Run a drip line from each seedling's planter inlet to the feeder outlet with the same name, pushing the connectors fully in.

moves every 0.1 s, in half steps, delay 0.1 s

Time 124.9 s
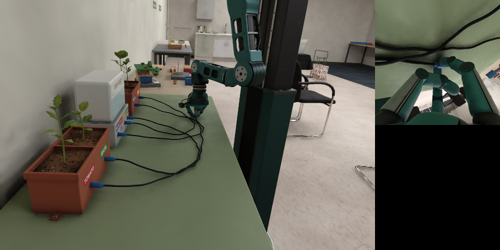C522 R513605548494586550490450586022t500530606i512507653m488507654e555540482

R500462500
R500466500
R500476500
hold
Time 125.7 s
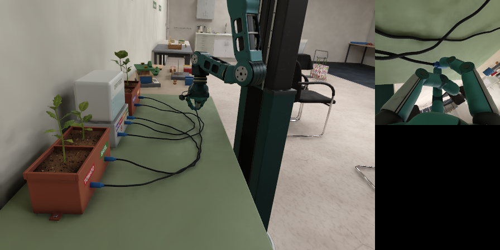C522 R513596548494586550490449586022t500530606i512507653m488507654e555540482

R490496494500496500500
R478494485500490502500
R461486475500482504500
R443478466500474506500
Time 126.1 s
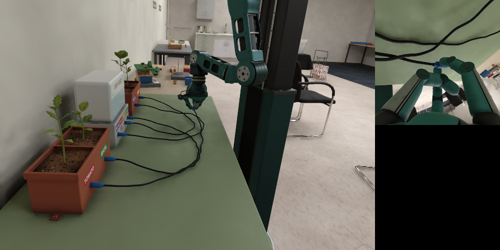C522 R510595545491586550486449585021t500529606i511507653m488507654e557540483

R426474453498464506500
R416478441498458506500
R414488429498452506500
R419500417498446502500
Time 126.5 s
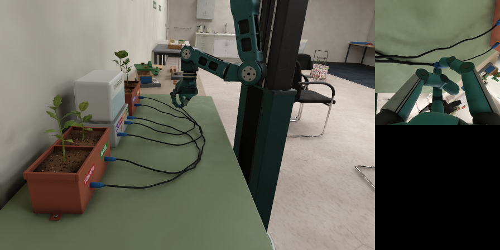C522 R492590534474586545465448578022t500530606i511507653m487507654e560541492

R429504412500444500500
R437506408502442502500
R445504406502442502500
R451500406504444502500
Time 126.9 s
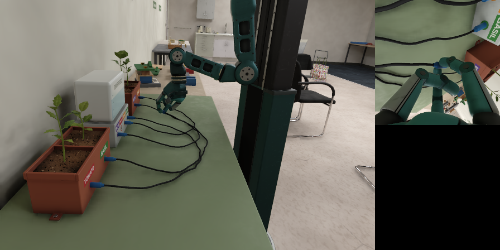C522 R477591514457585531436447556021t500529606i511506653m487507654e556543503

R455502406504444502500
R455508408504442502500
R453512410502444500500
R453518412502448498500
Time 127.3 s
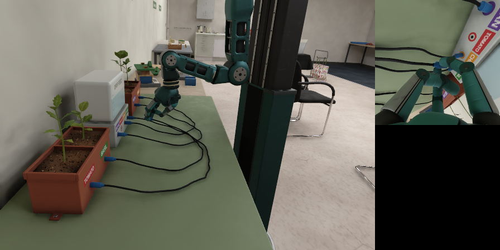C522 R466592493446583513420445523022t500530606i511506653m487507654e548544507

R452524428502460494500
R454526446500476492500
R463522467500490492500
R474514485500496494500
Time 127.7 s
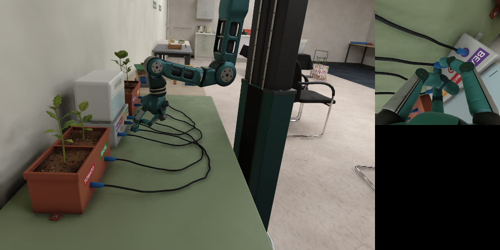C522 R456597478448586501414448501022t500530606i511507653m487507654e534545503

R488506496
hold
R502500500
hold
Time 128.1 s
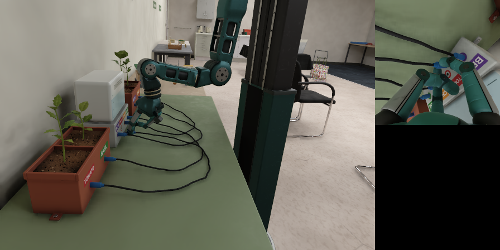C522 R454598477450587500413450500021t500529606i511506653m487507654e529544501

R500500500
R496498506500502500500
R494498514500504500500
R491496522500506500500
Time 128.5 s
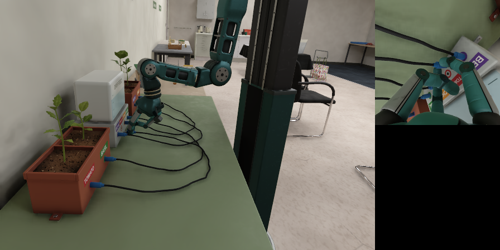C522 R454598478450587501413450500022t500530606i511507653m487507654e529544501

R491494524500508498500
R491494522500508498500
R491498518
R490500510500502500500
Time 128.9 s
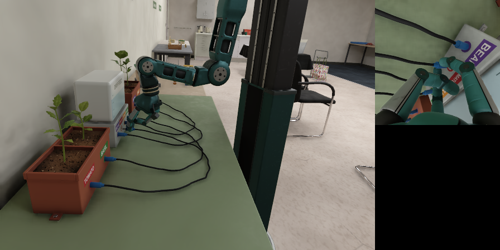C522 R452597483451587503413451505021t500529606i511507653m487507654e528544501

R488500504
R488498500
R488498500
R486500500
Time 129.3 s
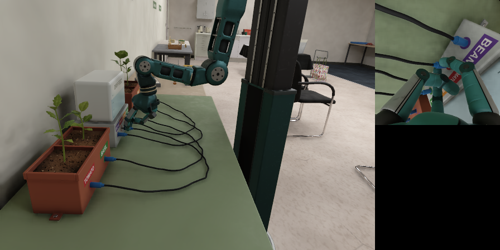C522 R450597484451587503413451506021t500530606i511506653m487507654e526544501

R482500499
R480500499
R480500499
R476500499
